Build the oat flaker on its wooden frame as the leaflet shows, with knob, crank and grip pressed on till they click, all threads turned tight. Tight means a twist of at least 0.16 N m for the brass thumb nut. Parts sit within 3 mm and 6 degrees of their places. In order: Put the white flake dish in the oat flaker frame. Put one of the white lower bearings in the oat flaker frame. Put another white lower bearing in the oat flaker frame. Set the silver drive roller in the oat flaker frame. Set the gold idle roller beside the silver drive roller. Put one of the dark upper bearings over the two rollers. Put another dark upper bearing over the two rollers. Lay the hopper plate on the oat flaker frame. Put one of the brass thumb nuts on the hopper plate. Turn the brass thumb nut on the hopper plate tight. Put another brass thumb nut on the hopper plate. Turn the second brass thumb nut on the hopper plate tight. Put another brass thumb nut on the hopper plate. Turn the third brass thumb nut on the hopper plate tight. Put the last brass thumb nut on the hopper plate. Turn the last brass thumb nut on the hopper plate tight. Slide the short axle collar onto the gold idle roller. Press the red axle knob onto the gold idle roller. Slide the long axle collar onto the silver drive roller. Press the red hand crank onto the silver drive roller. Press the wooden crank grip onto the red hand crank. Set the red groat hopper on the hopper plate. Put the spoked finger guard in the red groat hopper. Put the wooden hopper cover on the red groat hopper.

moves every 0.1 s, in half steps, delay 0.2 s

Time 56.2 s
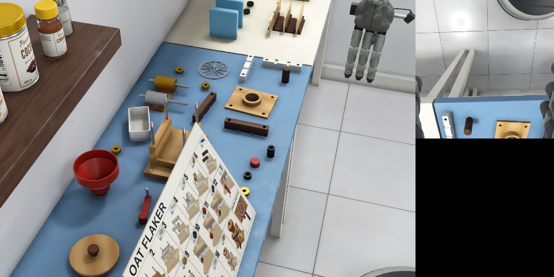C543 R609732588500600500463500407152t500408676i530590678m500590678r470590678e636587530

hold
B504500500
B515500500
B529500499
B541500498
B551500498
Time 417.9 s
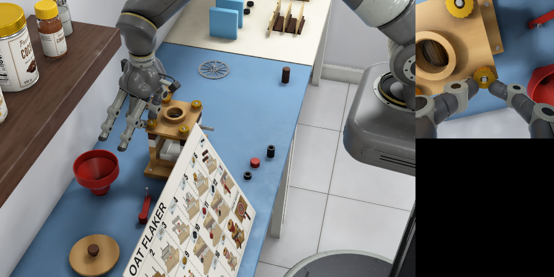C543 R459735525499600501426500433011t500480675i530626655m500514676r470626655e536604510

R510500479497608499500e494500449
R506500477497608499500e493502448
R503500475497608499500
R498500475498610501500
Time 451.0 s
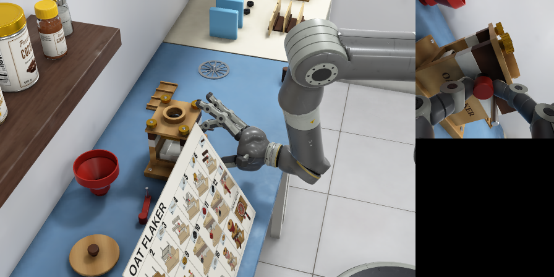C543 R494749521408505540512409540018t500476675i530595676m500517676r470601674e547650470

hold
hold
Rt500512496m500484494r500503498
Rt500501500m500499500r500501500
Rt500499500m500501500
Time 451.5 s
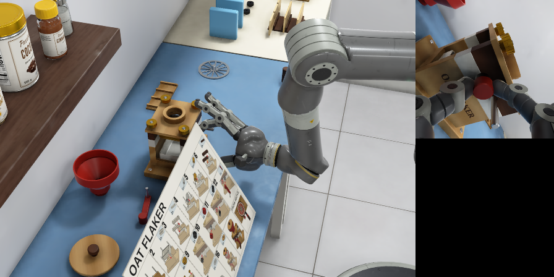C543 R493749522408505540512409540018t500476675i530595676m500517677r470601674e547650470

Rt500498500m500502500
R498500501t500497500m500503500
Rt500495500i500508496m500507500r500507496
Rt500494500i500519490m500508501r500513491
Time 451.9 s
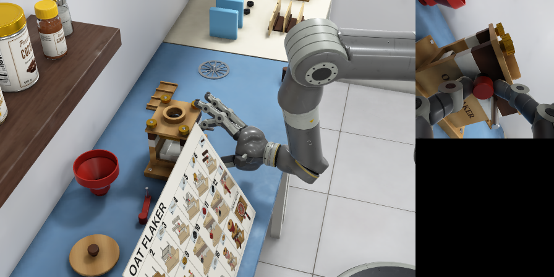C543 R493749522408505539512409540024t500473675i530595676m500520677r470602674e547650470

Rt500497500i500520488r500511492
Ri500518488r500510492
Ri500512491r500512491
Ri500508493r500510492
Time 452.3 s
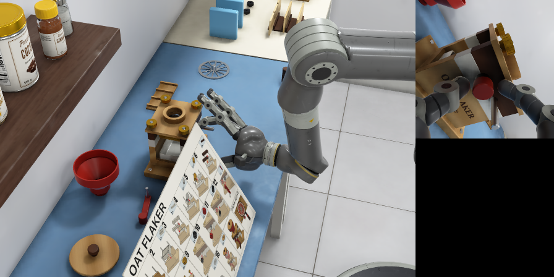C543 R493749522408505539512409540035t500469675i530615664m500527678r470614666e547650470

Ri500504496r500507494
Ri500503498
hold
hold
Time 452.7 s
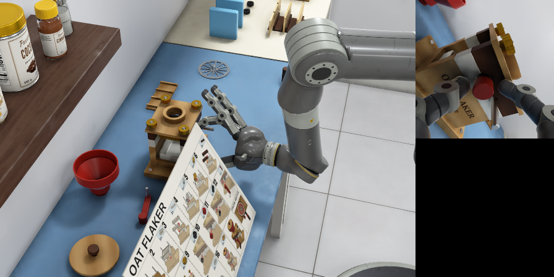C543 R493749522408505539512409540036t500469675i530625657m500528678r470624657e547650470

R523500492m500499500
R546500487503500493500t500505499i500497502m500491498r500498502
R555500489509504470500t500502500i500500499m500497500r500501500
R552500495514506448500t500505499i500499500m500493498r500499501
R552504503517504437500t500512497i500496504m500483494r500495504
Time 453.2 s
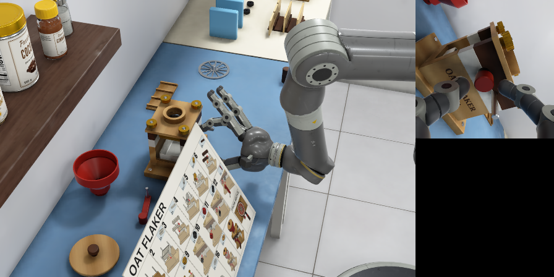C543 R499749520409510540507408539030t500471675i530623658m500523677r470624658e548646468

R553508509516502435500t500501500i500501500m500499500r500500499
R555510512511500436500t500498502i500502499m500508503r500505496
R555508512508498435500m500512504r500509492
R555506512505494437500i500501499r500505496
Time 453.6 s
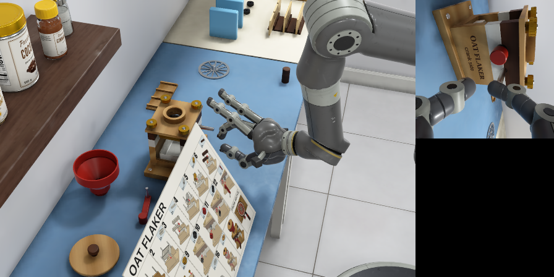C543 R511751521422543545466410527016t500476674i530623659m500516675r470618663e557624466

R554506513501490438500r500504496
R556506517497488440500r500502498
R557504518495488439500i500502498r500501499
R553502520493486440500
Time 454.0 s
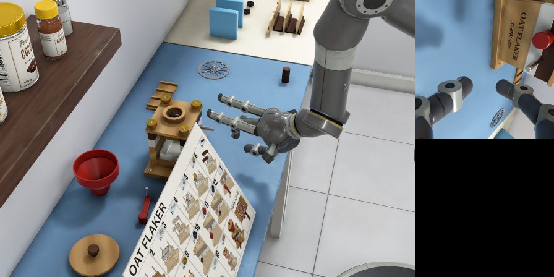C543 R525754524449575542424438520029t500473676i530623659m500525678r470624657e567607469

R547502522491484442500
R539506527488482444500
R527508528488482448500
R515512524490486459500
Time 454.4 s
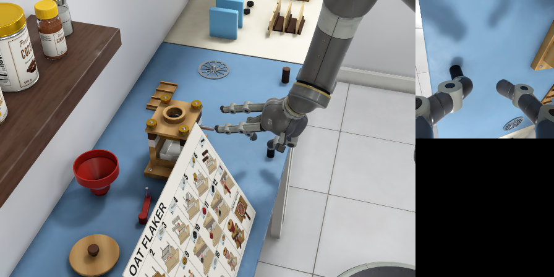C543 R536755528477591534405472512029t500472676i530623659m500525678r470625657e572600475

R505512511492492469500
R500508504495496484500
hold
hold
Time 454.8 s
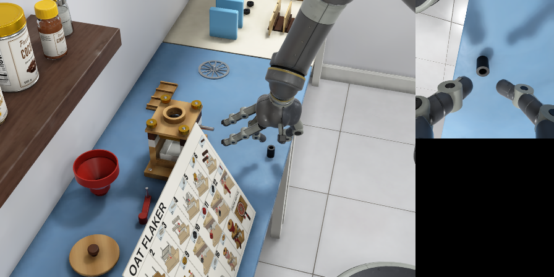C543 R540758531500596526400499503029t500472676i530623659m500525678r470625657e569603481

hold
R499518503
R499536506
R500540507
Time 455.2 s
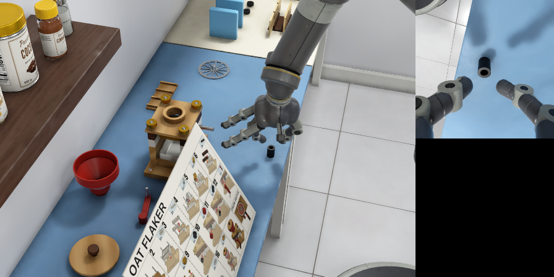C543 R540758531500597526400500503029t500472676i530623659m500525678r470625657e568604481

R500532504
R501524502
R499520503
R499512503
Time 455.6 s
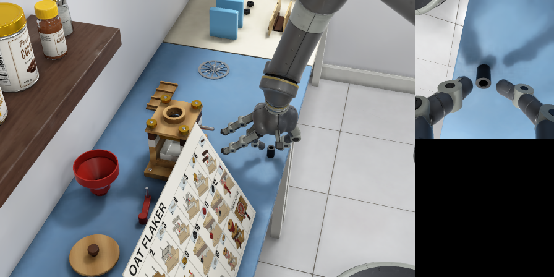C543 R540766532501597526400500503029t500472676i530623659m500525678r470625657e564610483

hold
hold
hold
hold
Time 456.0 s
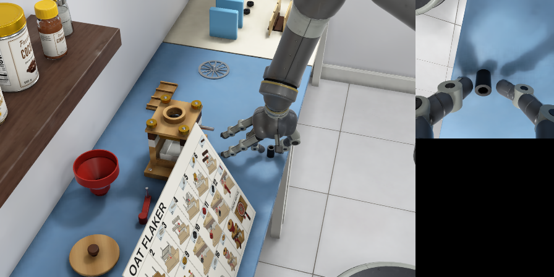C543 R540768533501597526400500503029t500472676i530623659m500525678r470625657e563611484

Rt500506499i500502498m500495500
hold
Rt500506500
Rt500505500m500495500
Rt500504500m500495500
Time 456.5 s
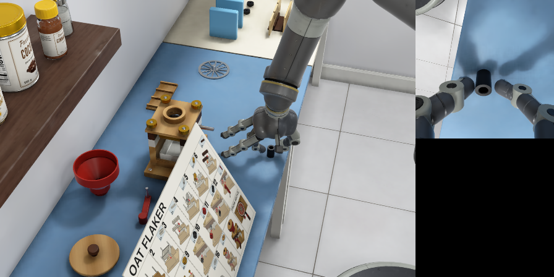C543 R540768533501597526400500503021t500477676i530622659m500521678r470625657e563611484

Rt500501500m500499500
Rt500502499i500502498m500496498r500499501
Rt500505498i500498501m500492497r500494505
Rt500506498i500494505r500493506
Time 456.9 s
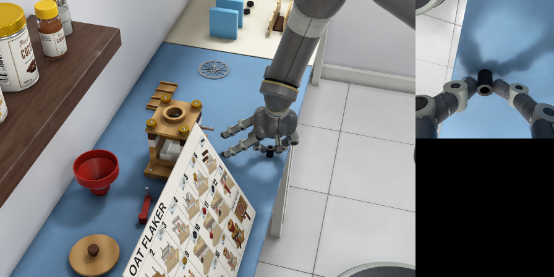C543 R540768533500597526400500503017t500479676i530622660m500519678r470625657e563611484

Ri500492506m500492497r500493506
Rt500506498i500494504m500492497r500492506
Ri500496503r500492506
Ri500499500r500492506
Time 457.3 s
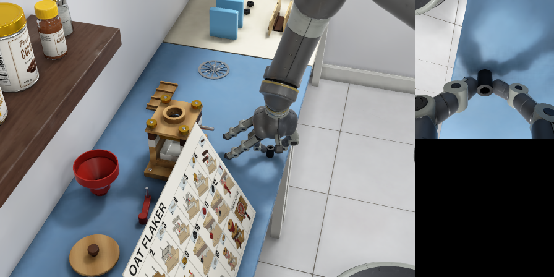C543 R540768533501597526400500503015t500480676i530610669m500518678r470616664e563611484

Ri500501499r500492505
hold
Ri500495503r500496502
Rr500495503
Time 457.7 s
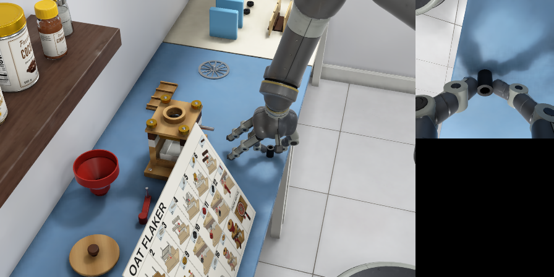C543 R540768533501597526400500503015t500480676i530608670m500518678r470605671e563611484

R500490500r500494503
R500470500501502502500
R501460494506508513500i500498501r500496502
R499468487510516531500r500496502
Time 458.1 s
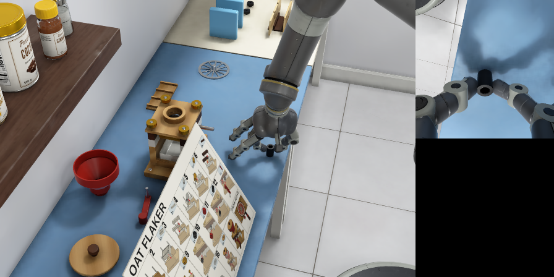C543 R539765533500597526400499504015t500480676i530603673m500518678r470600674e565608483

R495482477514520544500
R488492474514522548500i500498501
R478496474512522552500
R470494479511522555500
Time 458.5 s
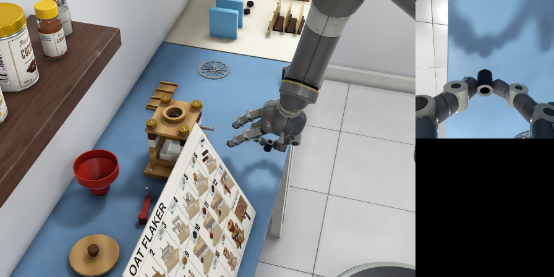C543 R538760529477591536406470516015t500480676i530601674m500518678r470596676e568605473

R465490487511520555500
R461488491509518556500
R455488493506516561500
R456488497502514563500
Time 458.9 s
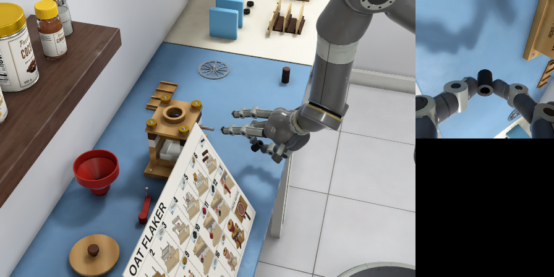C543 R529758525450572548430434526015t500480676i530600675m500518678r470596676e564613465

R456486502499512562500
R456484502496508564500
R456482502493504566500
R458482505490500566500
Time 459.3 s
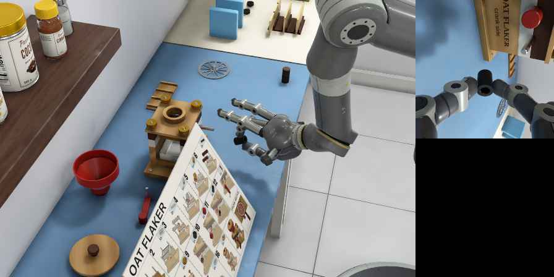C543 R519753526428544553470410533015t500480676i530600675m500518678r470596676e555629462

R465486505492498558500
R474490505492498543500
R484494501494496528500
R494498502499498513500
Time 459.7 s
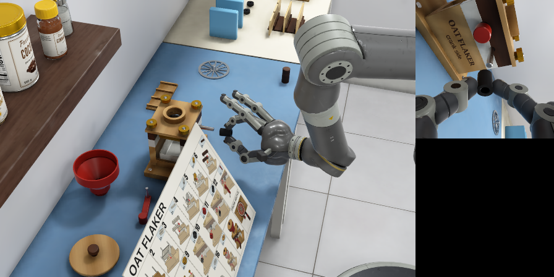C543 R511749526416516551507409540015t500480676i530600675m500518678r470596676e549646461

R498502501
R498502501501500502500
R500500500
hold
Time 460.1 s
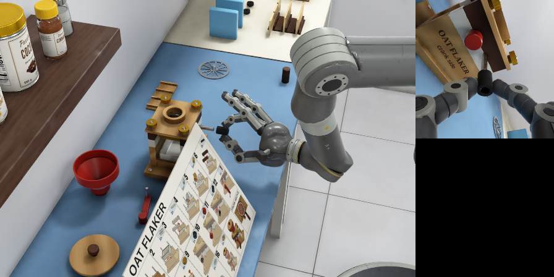C543 R510749526414511550512409540015t500480676i530600675m500518678r470596676e549650461

R497500502
R487502506
R483502506
R486502504
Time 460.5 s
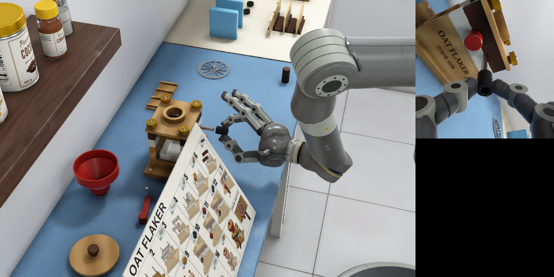C543 R509749527414511550512409540015t500480676i530600675m500518678r470596676e549650461

R488500503
R489500502
R492500503
hold
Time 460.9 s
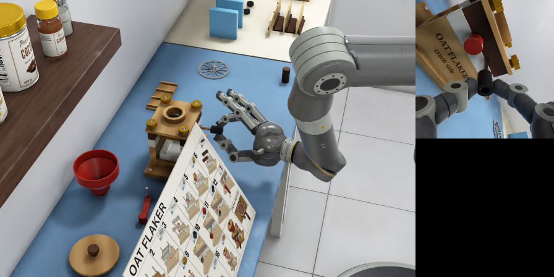C543 R506749528414511551512409540015t500480676i530600675m500518678r470596676e548650462

hold
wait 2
R484500505
R469500510
R466500510
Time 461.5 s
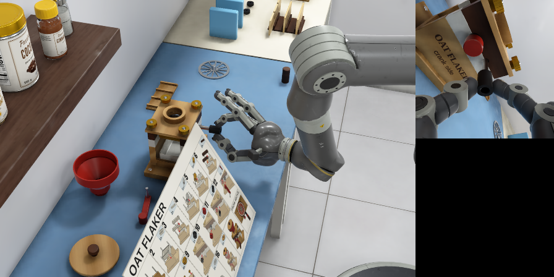C543 R505749528414511550512409540015t500480676i530600675m500518678r470596676e548649463

R474500507
R480498506
R484498505
R490500504
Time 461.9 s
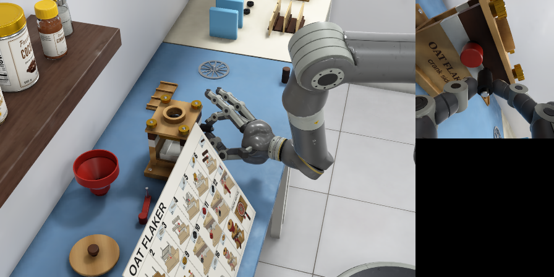C543 R499749530414511550512409540015t500480676i530600675m500518678r470596676e548648465

hold
hold
Rt500504499i500499500m500494498r500499500
Rt500501500m500498500
